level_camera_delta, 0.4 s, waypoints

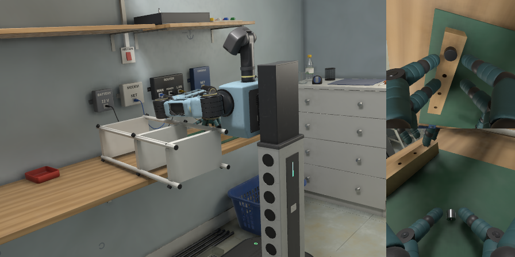R 53 498 2062, -26 41 -88, -96 0 28, 112, tips 18 -92 115, 19 92 115, -19 18 131, -19 -18 131. L 68 478 1888, 4 100 7, -85 0 53, 26, tips 19 21 131, 19 -21 131, -19 -21 131, -19 21 131. Base. Camera 1346, -2 23 97, 100 8 0

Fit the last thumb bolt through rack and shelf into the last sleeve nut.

R500513500500500500500t500500500i500500500m500500500r500500500 L500514500500500500500i500499500m500500500r500500500
